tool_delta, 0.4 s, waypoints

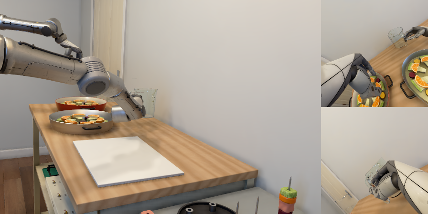R -143 242 1449, -41 4 91, 89 -20 41, 4, tips 17 42 133, 24 64 135, 7 62 135, -12 60 131. L -460 114 1581, 0 100 0, -87 0 -49, 24, tips 14 -23 134, 16 -79 136, 7 -47 80, -11 -43 71. Base. Camera 385, 1 19 98, 100 -7 0

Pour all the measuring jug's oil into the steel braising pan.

R488498500499500500496t496518492i499486494m500497499r500500500 L500500499500500500501t500500500i500500500m500500500r500500500 B500500500
